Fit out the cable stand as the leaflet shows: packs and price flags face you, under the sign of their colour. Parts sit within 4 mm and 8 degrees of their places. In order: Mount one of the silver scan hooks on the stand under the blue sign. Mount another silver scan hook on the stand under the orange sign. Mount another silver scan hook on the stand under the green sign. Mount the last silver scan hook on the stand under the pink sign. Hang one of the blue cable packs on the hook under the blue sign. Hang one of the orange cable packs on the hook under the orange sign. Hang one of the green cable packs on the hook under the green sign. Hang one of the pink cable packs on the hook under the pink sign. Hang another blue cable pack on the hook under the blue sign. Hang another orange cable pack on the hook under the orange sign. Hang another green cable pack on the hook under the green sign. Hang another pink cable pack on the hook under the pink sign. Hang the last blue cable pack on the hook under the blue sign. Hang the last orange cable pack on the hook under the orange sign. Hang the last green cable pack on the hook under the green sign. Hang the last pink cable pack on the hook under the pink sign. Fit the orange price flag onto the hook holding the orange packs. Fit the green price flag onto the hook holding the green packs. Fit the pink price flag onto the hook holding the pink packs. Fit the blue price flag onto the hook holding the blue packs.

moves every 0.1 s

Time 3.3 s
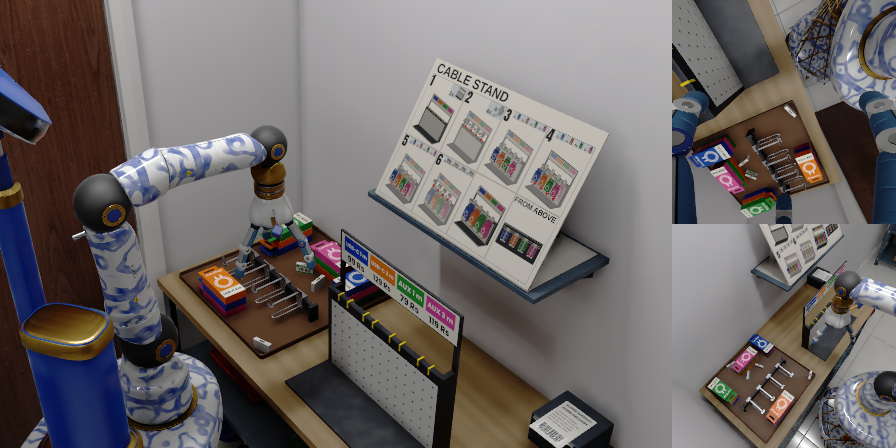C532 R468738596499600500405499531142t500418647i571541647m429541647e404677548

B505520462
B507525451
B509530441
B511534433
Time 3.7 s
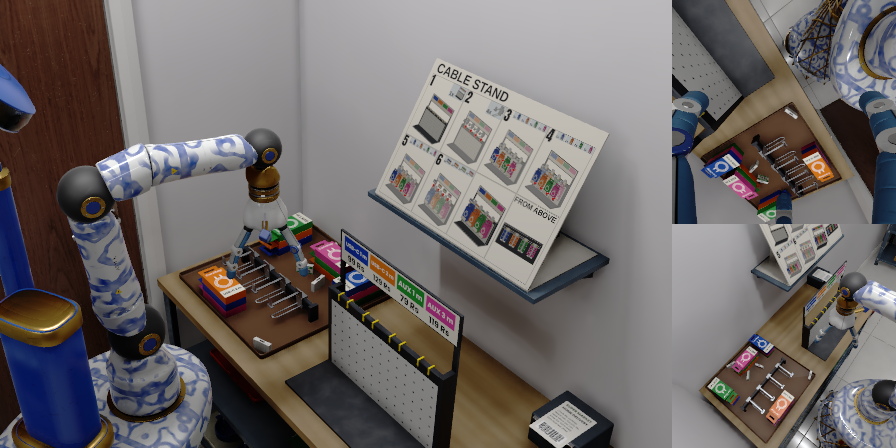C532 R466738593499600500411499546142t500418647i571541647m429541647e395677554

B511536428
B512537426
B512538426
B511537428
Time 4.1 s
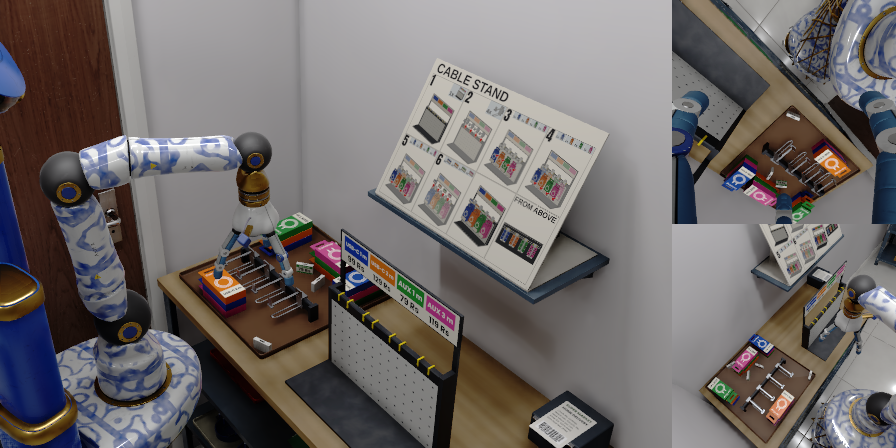C532 R462738589499600500424499565142t500418647i571541647m429541647e384677567

B510534433
B509530440
B508526448
B506521459
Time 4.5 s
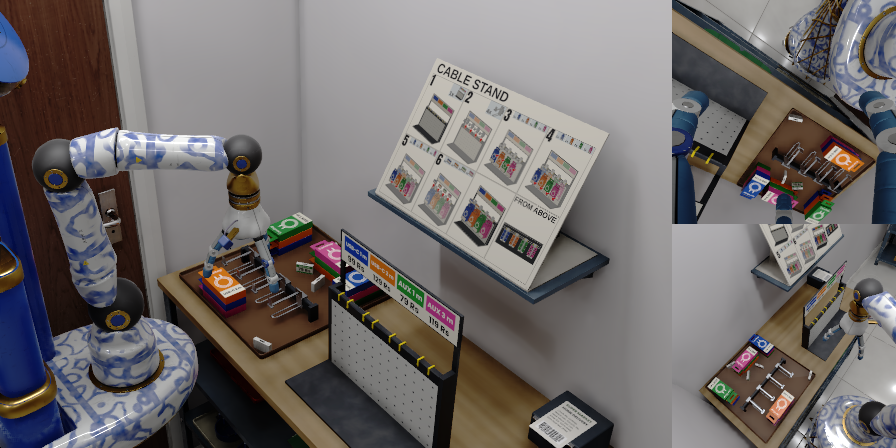C532 R458738586499600500436499577142t500418647i571541647m429541647e377677579

B504515472
B502508485
hold
hold
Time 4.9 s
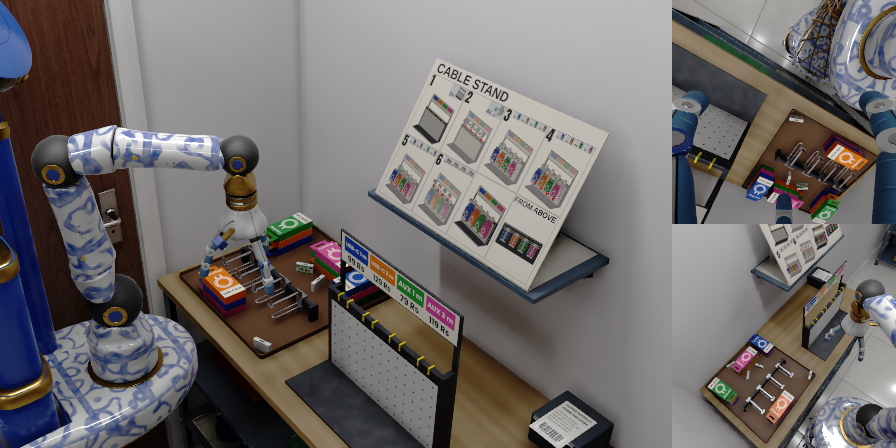C532 R457738586499600500439499579142t500418647i571541647m429541647e376677583

hold
hold
R506510513502503499500t500505500i495497500m505497500
R511521527504505498500t500511500i491495500m509495500
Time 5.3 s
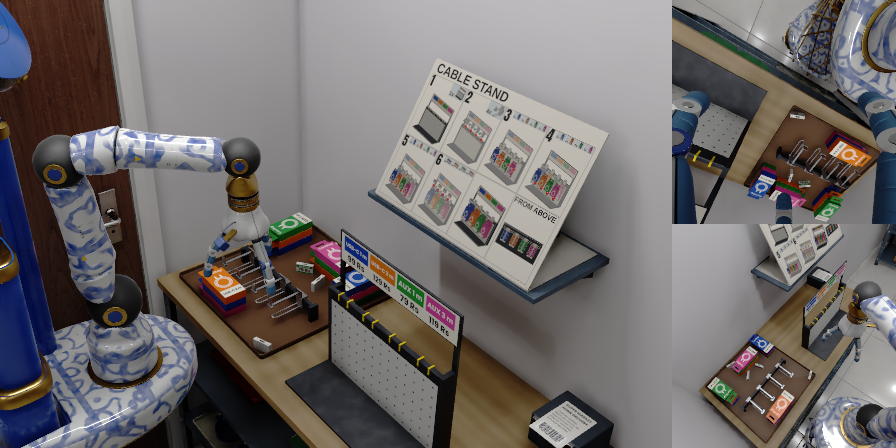C532 R458742590500600502441498581142t500421647i568539647m432539647e376677583

R515528536504507498500t500512500i490494500m510494500
R516531540505508497500t500510499i491495499m509495499
R516533542506509496500t500507500i491495500m509495500
R515533543507509496500t500505500i490495500m510495500
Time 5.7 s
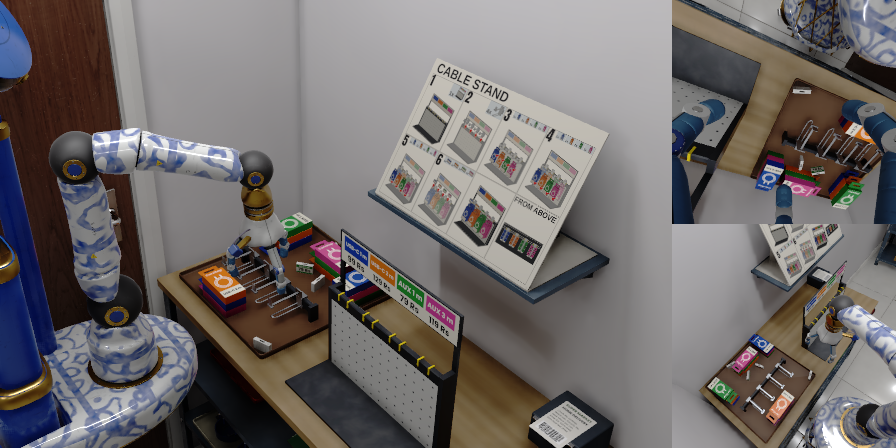C532 R465755607504600509452494587115t500434647i556532647m444532647e383676585

R514533543507509495500t500505500i490494500m510494500
R514533544507510495500t500506500i490494500m510494500
R512532544507510495500t500507500i490494500m510494500
R512533544507510494500t500508500i490494500m510494500
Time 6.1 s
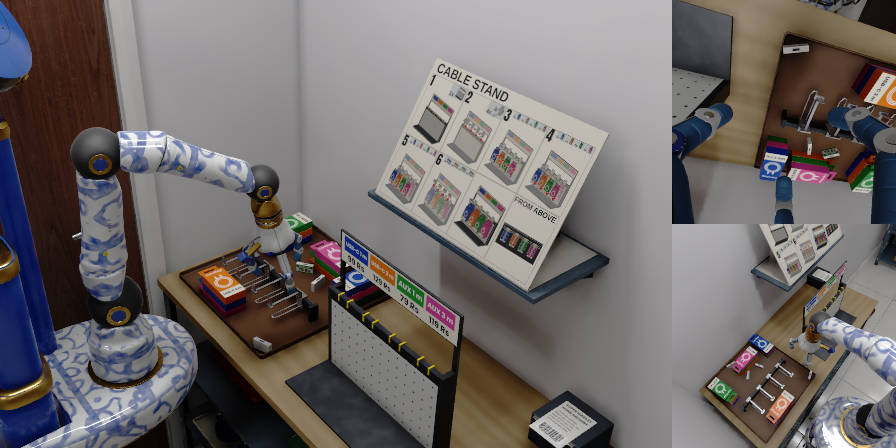C532 R471770626512598516464489593092t500441647i544526647m456526647e392676589

R510534544507510493500t500508500i490494500m510494500
R509535543507510493500t500509500i490494500m510494500
R508537541507511493500t500509500i490494500m510494500
R506539538507510493500t500509500i489494500m511494500
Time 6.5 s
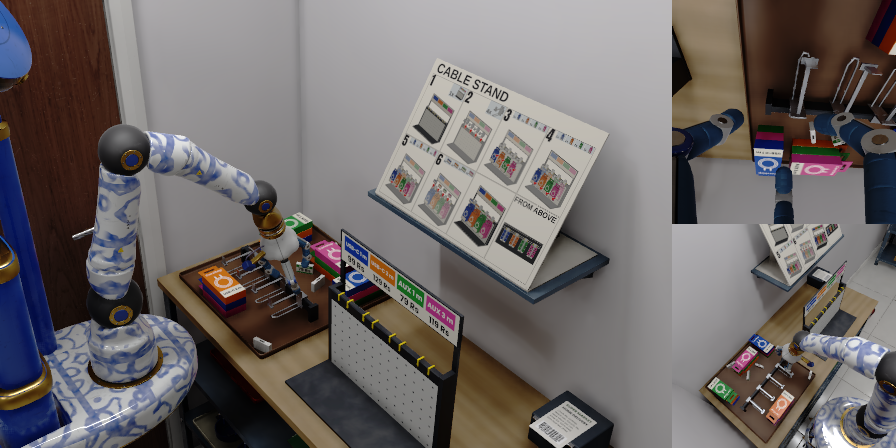C532 R475786644524595522478484596067t500452647i533519647m467519647e402678596

R504537530506508494500t500511500i489494500m511494500
R502532520504505495500t500512500i489494500m511494500
R500518510t500512500i490494500m510494500
R499506502501501498500t500512500i495497500m505497500
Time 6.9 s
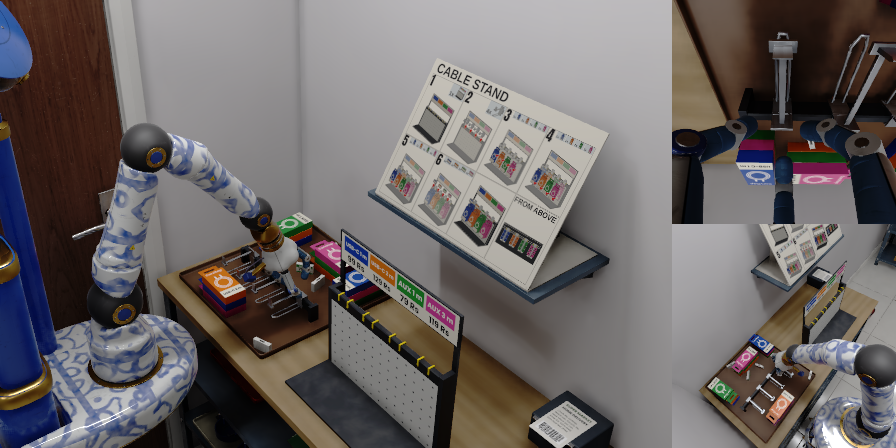C532 R476797652531592524483481597039t500466647i521512647m479512647e411680603

R500500499t500513500i496498500m504498500
hold
Rt500506498i489494496m511494496
Rt500502500i499499500m501499500
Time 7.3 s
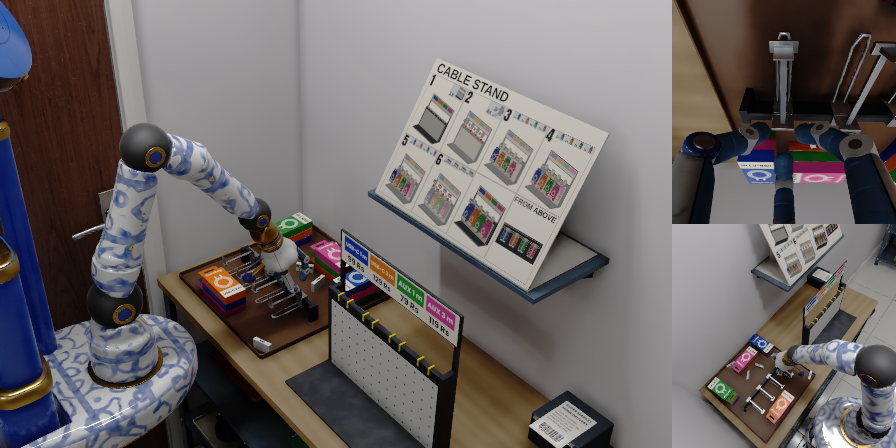C532 R476797652532592524483480597023t500477646i515509646m485509646e410680603

R500505500t500504499i496497498m504497498
R501514501t500510497i492495496m508495496
R502519501t500502501i503502501m497502501
R501519500t500499501
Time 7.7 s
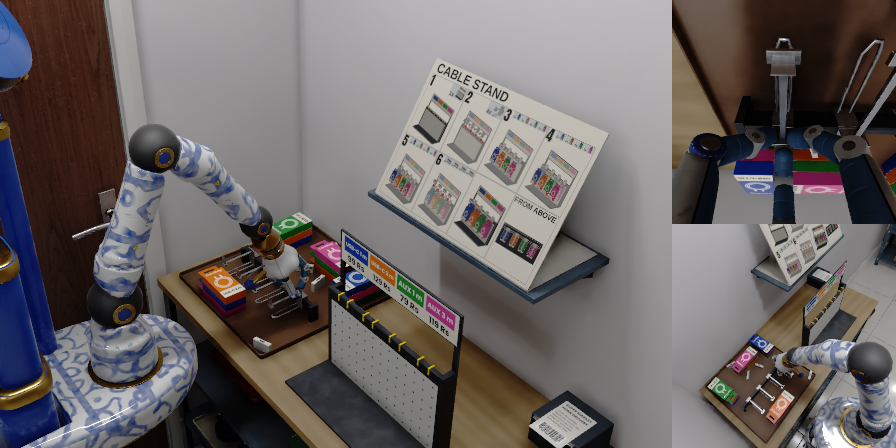C532 R477803652532592524483480597015t500482645i512507645m488507645e414682605

R500513500
R500505500
R500501500t500499500
hold
Rt500505500i496497500m504497500
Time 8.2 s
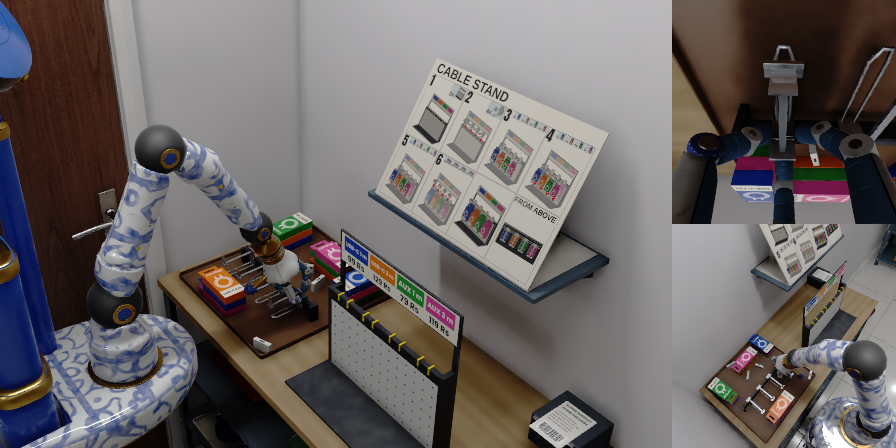C532 R477805652532592524483480597025t500479646i518510647m482510647e416683607

Rt500505500
Ri495497500m505497500
Rt500505500i495497500m505497500
Rt500505500i495498500m505498500
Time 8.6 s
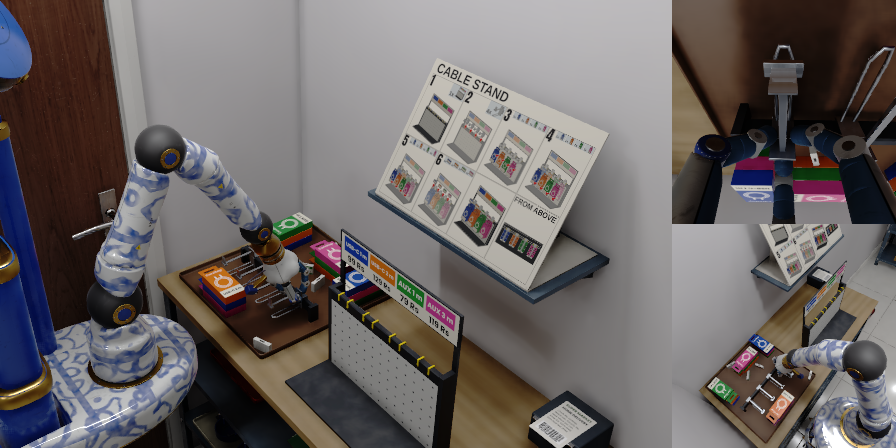C532 R477805652532592524483480597014t500485646i513507647m487507647e416683607

Ri495497500m505497500
Rt500505500i495497500m505497500
Rt500505500i495497499m501500499
Rt500505500i499500499
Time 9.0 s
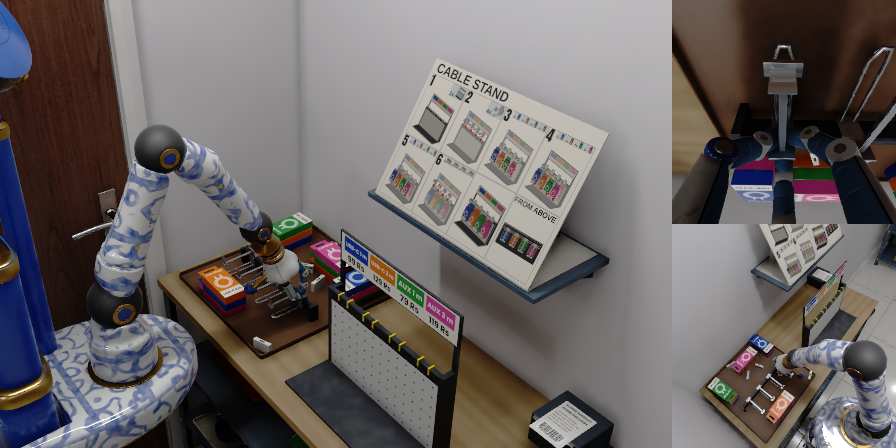C532 R477805652532592524483480597006t500489647i510505648m489506648e416683607

Rt500502498i495498497m506497497
Rt500504497i491495495m511493495
Rt500507495i487492492m515490492
R500494500
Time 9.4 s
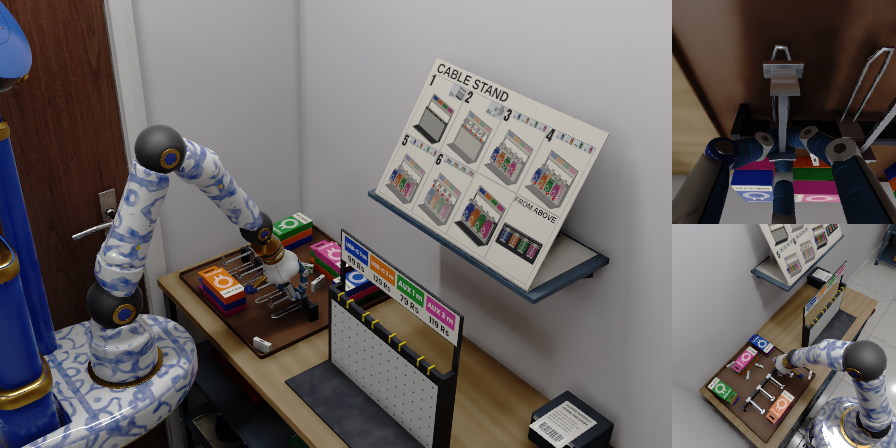C532 R477805652532592524483480597005t500490646i509504647m490505647e416683607

R500484499t500507497i488495494m513494494
R500477499t500506497i489496494m511495494
R500476500i490497495m511495495
R500482500
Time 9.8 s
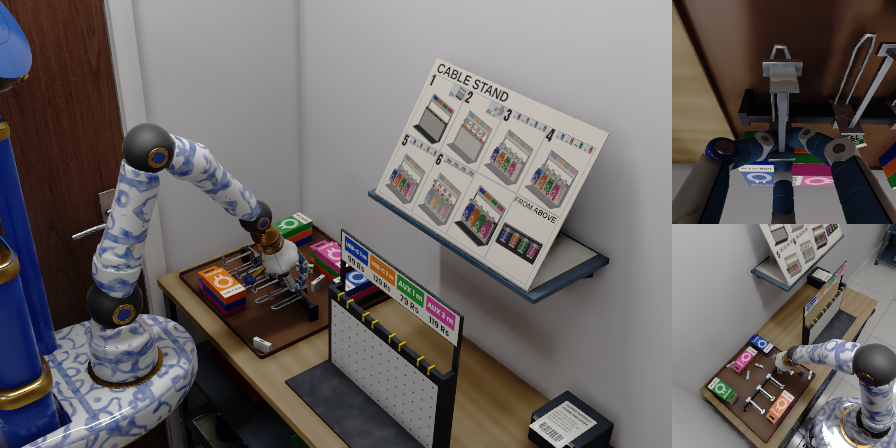C532 R477797652532592524483480597004t500490646i509504647m490505647e411681603

R500491500
hold
hold
hold
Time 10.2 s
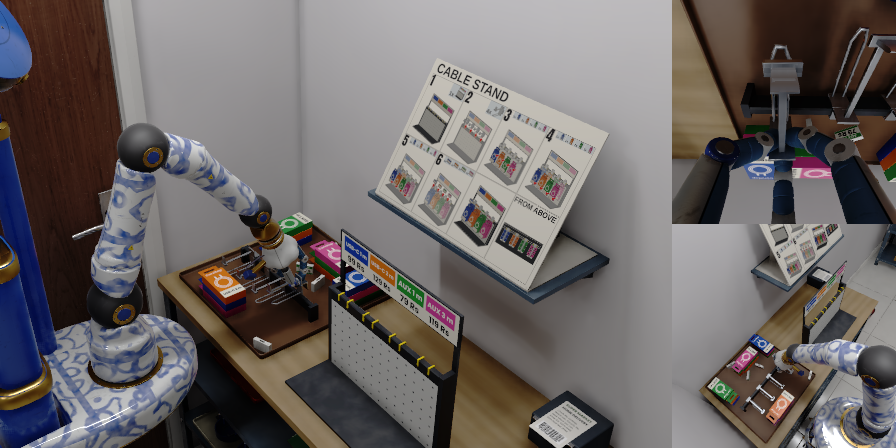C532 R477795652532592524483480597005t500490646i509504647m490505648e410680602

R501486489500501502500
R503473477499501503500
R504467465498500503500
R504467458498500504500t500507496i489496494m513495493
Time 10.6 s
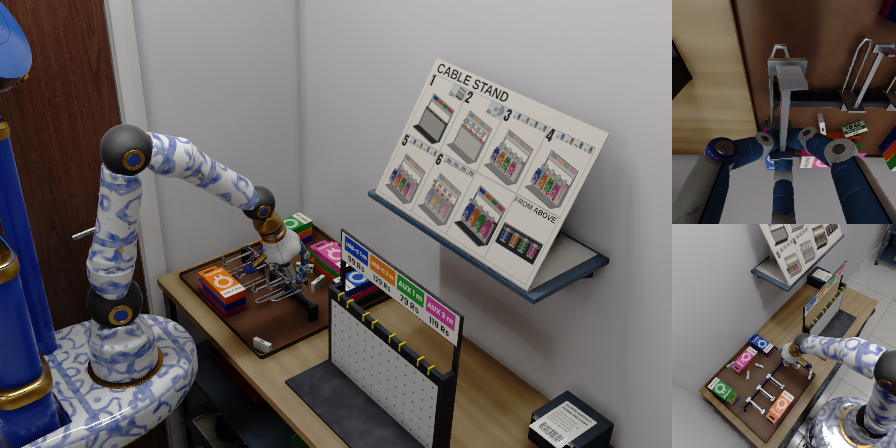C532 R478784641528593522485481597004t500490646i508504647m490505648e403678596

R505468453498500504500t500508496i488495493m514494492
R506470452499500503500
R507471452499500503500
R508471451
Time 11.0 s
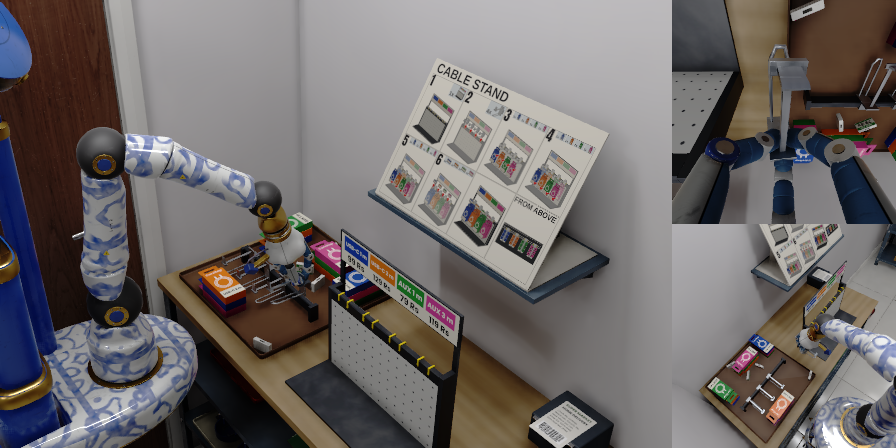C532 R481771620524595522486481597004t500491646i508504647m490505648e394676590

R511472452500500501500
R514473453501499501500
R519474455501499500500
R523475458501500498500
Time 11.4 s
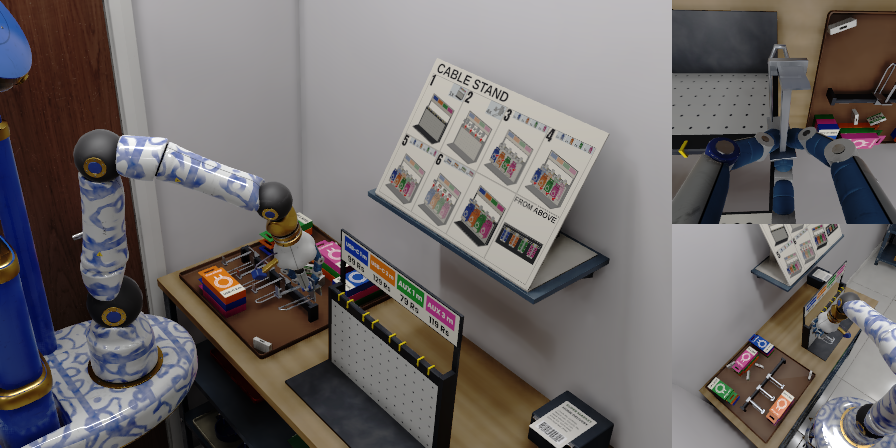C532 R488759600524594524484479597004t500491646i508504647m490505648e394676587

R524478466502500497500
R521482473502499498500t500506497i489497494m513494493
R513490485t500507496i488496493m514494492
R504497495500500499500t500506497i489497495m513495493
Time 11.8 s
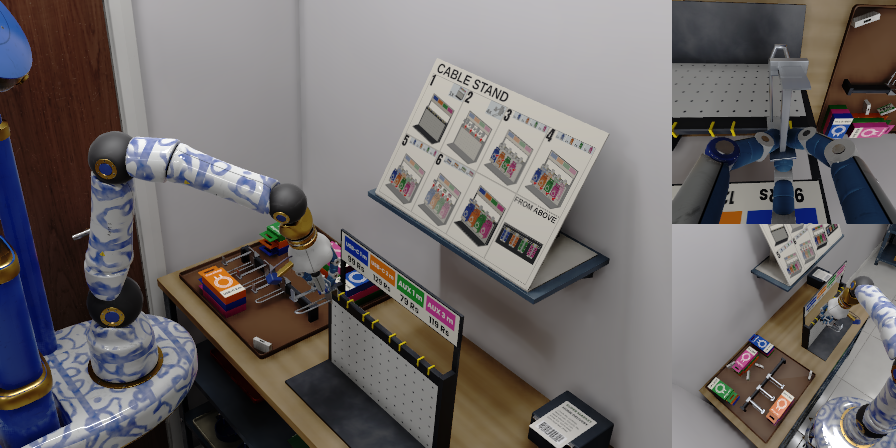C532 R495753591526593527483477596004t500491646i508504647m490505648e400677587

R500500500i491497495m512495493
Rt500505498i491497496m511495494
R501501501
R505503504502499503500
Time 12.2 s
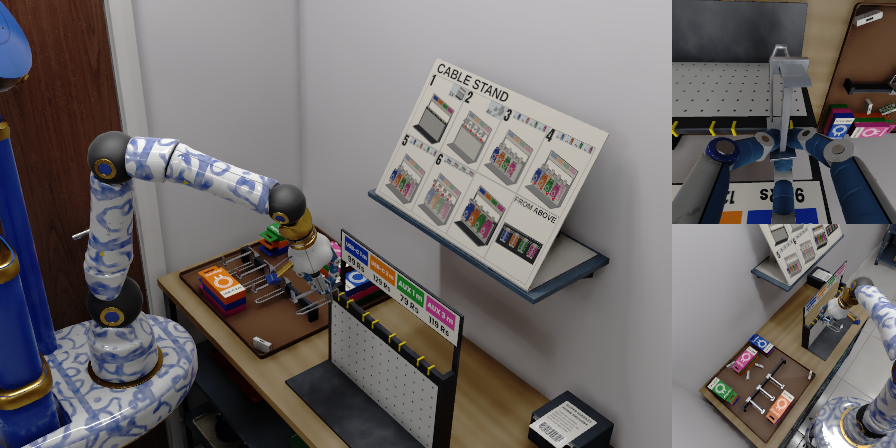C532 R496753592526593527483477596004t500490646i508504647m490505648e400677587

R509506507504498505500
R511508507505498506500
R509507506504498505500
R505504503
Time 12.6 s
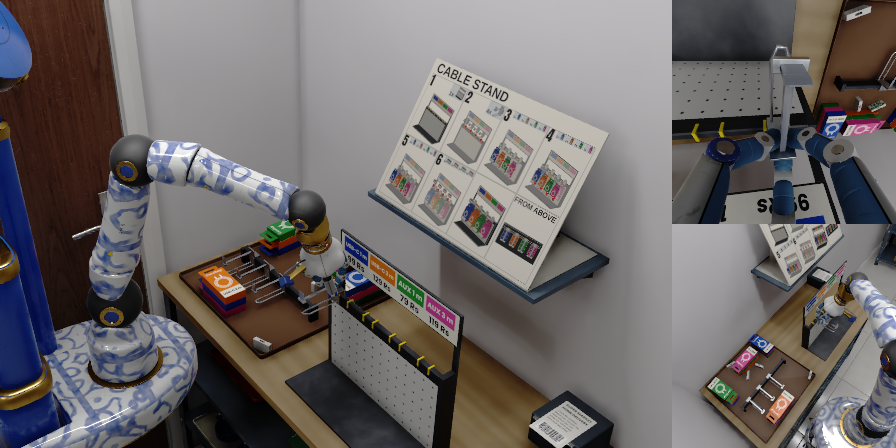C532 R499756594518593533482470594004t500490646i507504647m490505648e409679587

R502502501501500501500
hold
hold
hold
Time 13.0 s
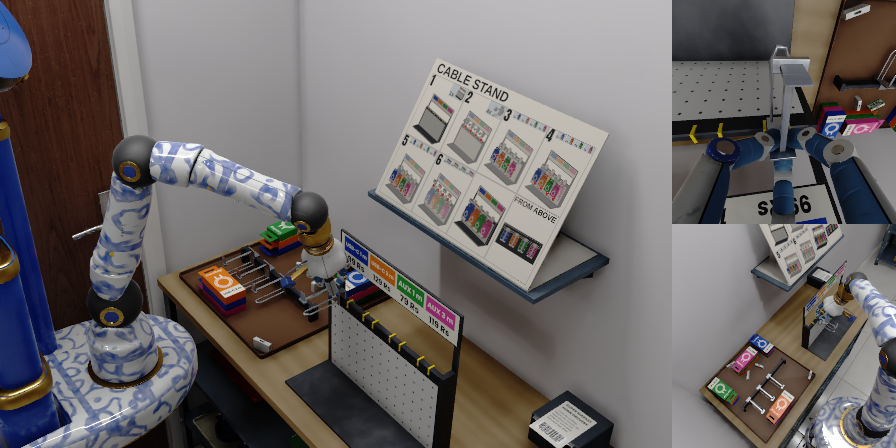C532 R500756595517593534483469594004t500490646i507504647m490505648e411679588

R504502504500499500500
R508504507500499501500
R508503507
R506501505
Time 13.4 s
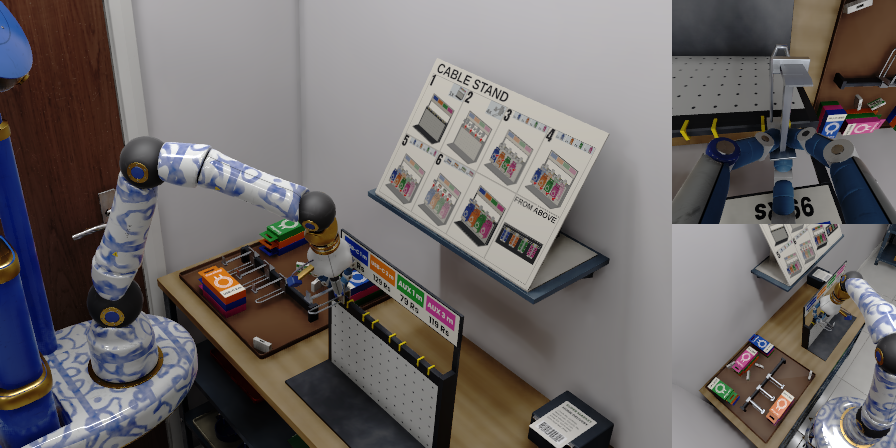C532 R502757597516593534482469593004t500490646i507504647m490505648e414680588

R504501502
R502502501
R501504500
R500507500
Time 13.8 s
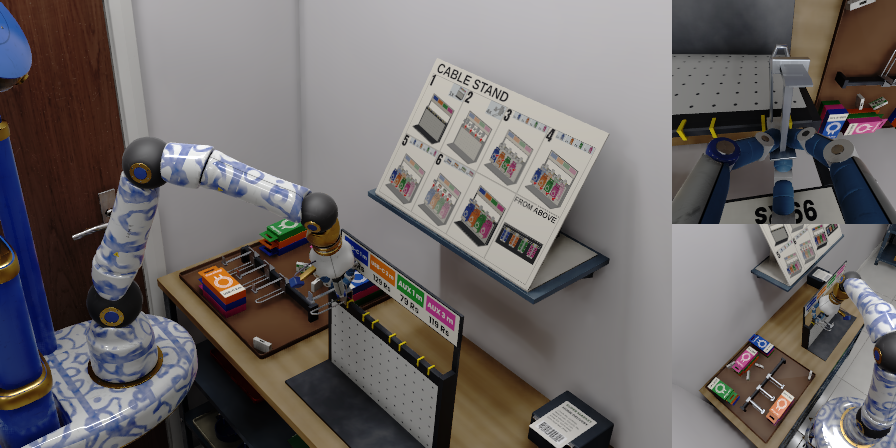C532 R503759597516593534482469593004t500490646i507504647m490505648e415680588

R500509500
R499509500
R499508500
R500507500
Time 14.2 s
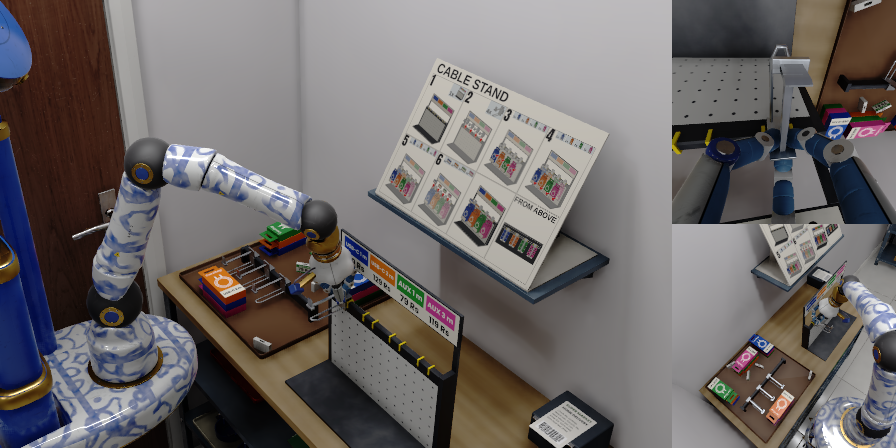C532 R503763598516593534482469593004t500490646i507504647m490505648e416681588

R500504500
Rt499505497i493498496m512496494
hold
hold
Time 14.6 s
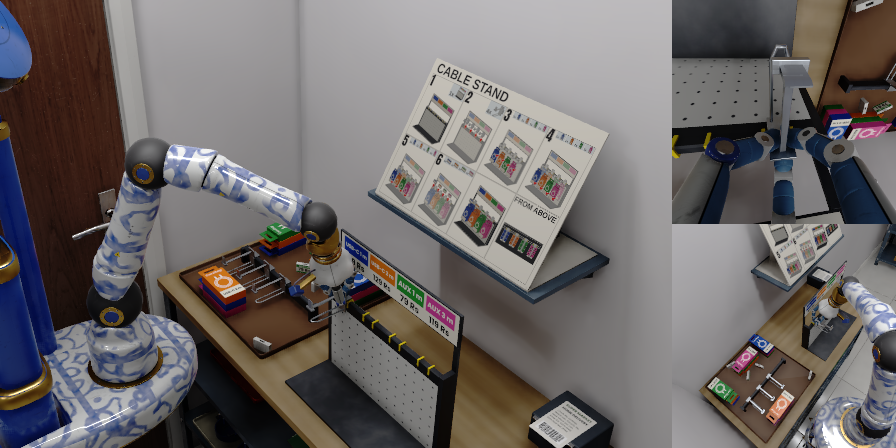C532 R503764598516593534482469593004t500491646i508504647m490505648e416681588

R500500499501499499500t500503499i496499498m506498497
R500500499502499497500t500500501i499500500m500499500
R499500499503500496500t500499500i501500500m499500500
R499500500503500496500t500498500i502501500m499501500
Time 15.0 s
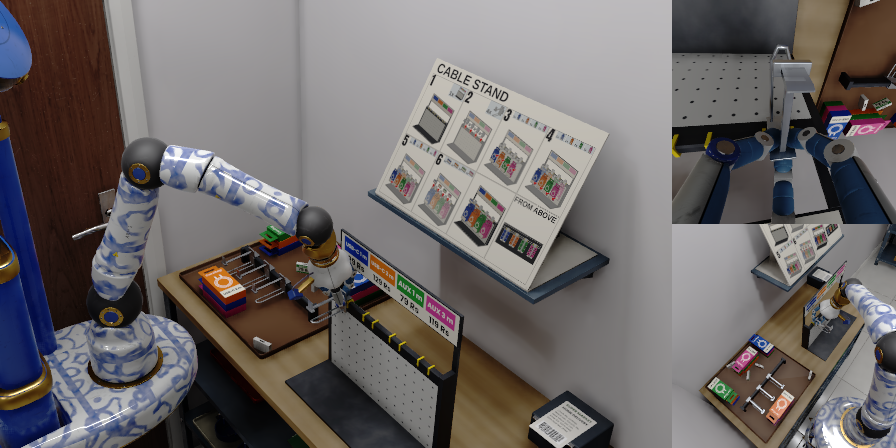C532 R503764597520591537480467592006t500490647i508504647m488506648e415680588

R500500500503500496500t500497499i503502500m499501499
R500500499502500497500t500497500i503502500m498501499
R499500499501500498500t500491500i508505500m493504499
Rt500491500m495503499
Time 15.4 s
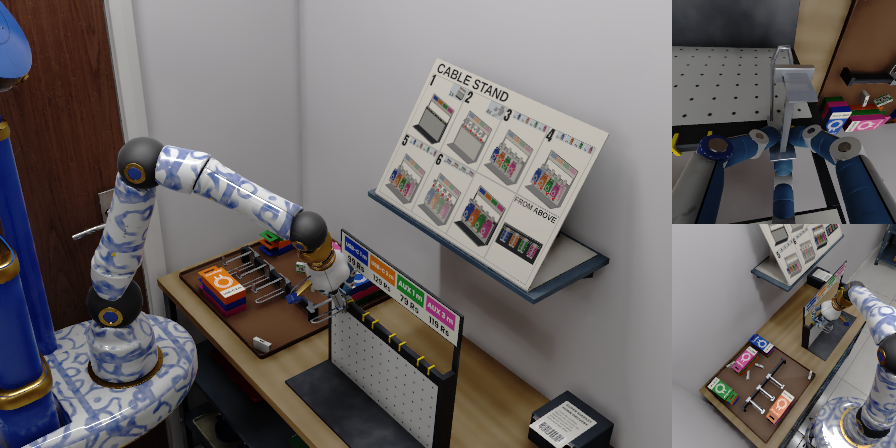C532 R503764597524589539479465591016t500484646i513507647m485508647e413680587

Rt500495500i505503500
Rm500501500
R500498500
R499487500
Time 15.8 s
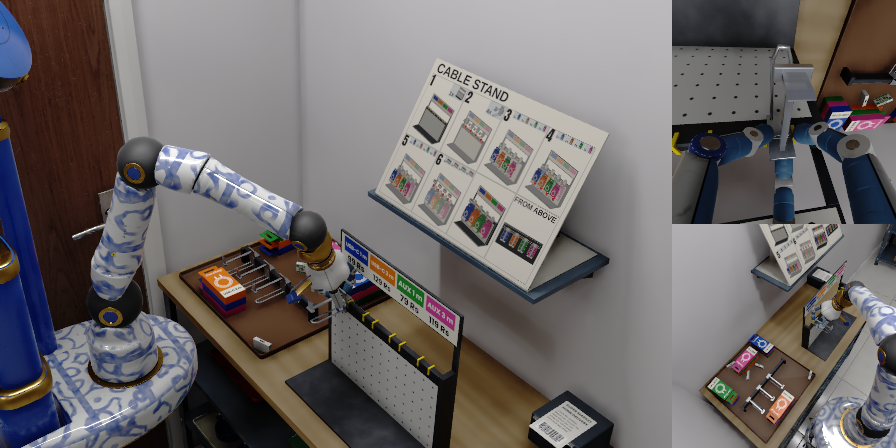C532 R503763597524589539479465591022t500481646i516509647m483510647e413680587

R496476500t500499500i502501500m499501500
R483473505499500501500
R470477514498500502500
R462487527496499502500t500499500
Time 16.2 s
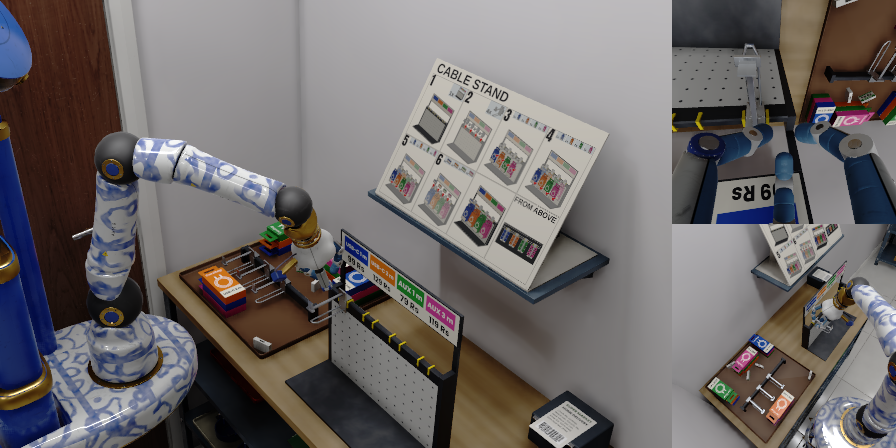C532 R494753601523590537479467592025t500480646i518510647m482510647e403677587

R461498539495499502500m499500500
R465510546495499503500
R472518549495499503500
R480525550496500502500
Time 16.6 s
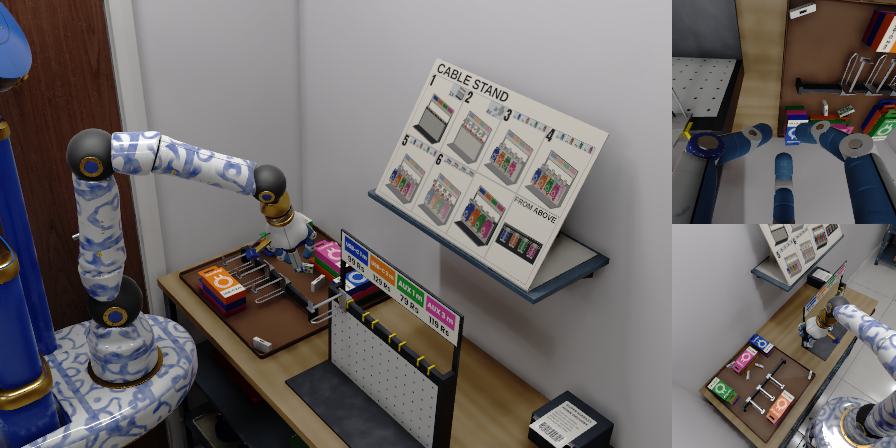C532 R480758621520593530479474594026t500479646i518510647m482510647e390676588

R484530550497501501500
R487533549497501500500
R489535549498501499500
R489536548499502498500
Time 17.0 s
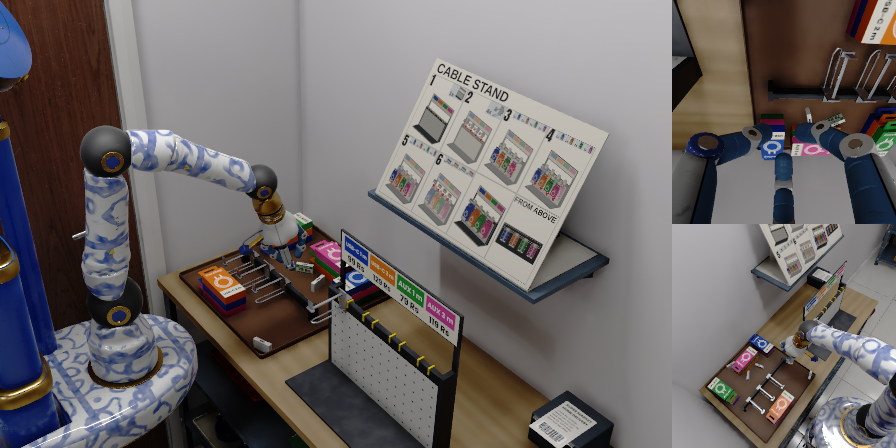C532 R474773642521595525481479596026t500479646i518510647m482510647e395676592

R487537547499502497500
R485538545500502495500
R484538542501502494500
R485537534502502494500
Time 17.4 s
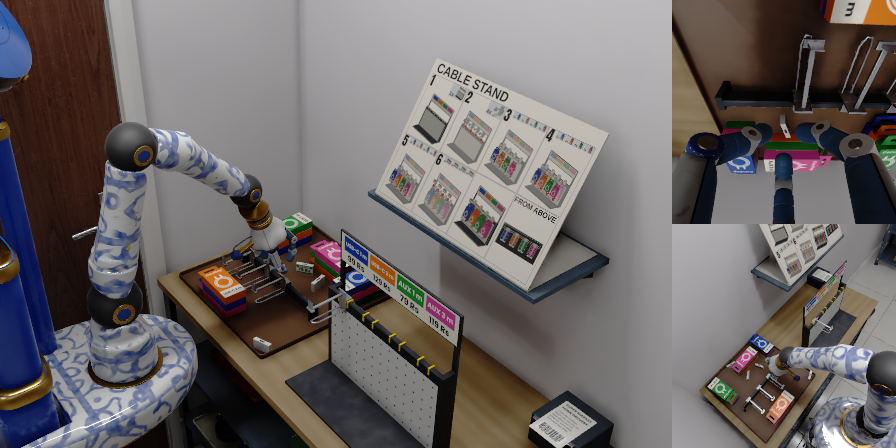C532 R467789661528593523483481597026t500479646i518510647m482510647e404678600

R488533524502502495500
R493520512
hold
hold
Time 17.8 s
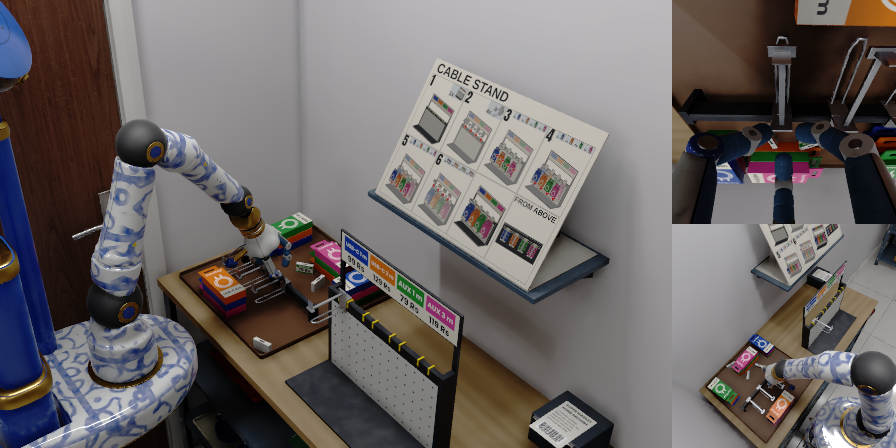C532 R465797665531592524484480597026t500479646i518510647m482510647e407681607

hold
hold
R500500500
R501504501
R504512502
